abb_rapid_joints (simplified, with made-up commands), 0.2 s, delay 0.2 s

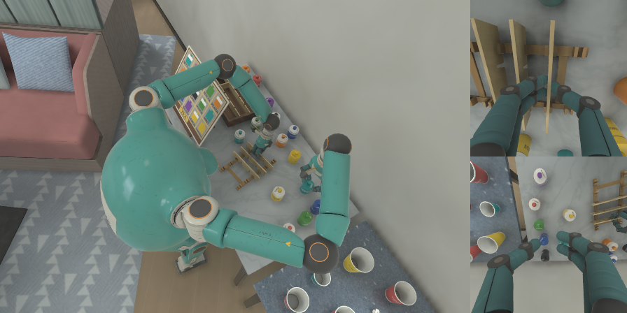R joints 103 77 -68 103 109 -101 -38, 440 -264 1109, -1 -1 -100, 0 100 -1, 25, tips 0 -21 145, 12 20 147, -12 20 147. L joints 109 31 -117 83 -65 53 72, 473 55 825, -7 -1 -100, 98 19 -7, 0, tips 0 10 145, 12 -7 147, -12 -7 146. Torso joints 473. Base. Camera -72 -479 1970, 32 42 -85, 87 -48 9
T_ROB_R: MoveAbsJ [103.1,76.9,-68.2,103.1,108.5,-100.9,-38.4], v10, fine, tool0;
T_ROB_R: g_MoveTo 24.6;
T_ROB_R: Set_thumb [0.0,-21.3,145.3];
T_ROB_R: Set_index [11.5,20.4,146.7];
T_ROB_R: Set_middle [-11.5,20.4,146.7];
T_ROB_L: MoveAbsJ [109.4,31.4,-117.0,83.5,-64.8,52.9,71.9], v10, fine, tool0;
T_ROB_L: g_MoveTo 0.0;
T_ROB_L: Set_thumb [0.0,9.7,145.0];
T_ROB_L: Set_index [11.5,-7.1,146.5];
T_ROB_L: Set_middle [-11.5,-6.9,146.4];
Set_torso [472.7];
Set_base [0.0,0.0,0.0];

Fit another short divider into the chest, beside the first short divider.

T_ROB_R: Set_thumb [0.0,-21.8,144.7];
T_ROB_R: Set_index [11.5,20.8,146.9];
T_ROB_R: Set_middle [-11.5,20.8,147.0];
T_ROB_L: MoveAbsJ [114.8,36.1,-114.6,87.0,-62.0,57.8,71.2], v300, fine, tool0;
T_ROB_L: Set_thumb [0.0,-13.8,131.6];
T_ROB_L: Set_index [11.5,12.0,136.5];
T_ROB_L: Set_middle [-11.5,11.2,136.2];
Set_base [0.1,0.0,0.0];
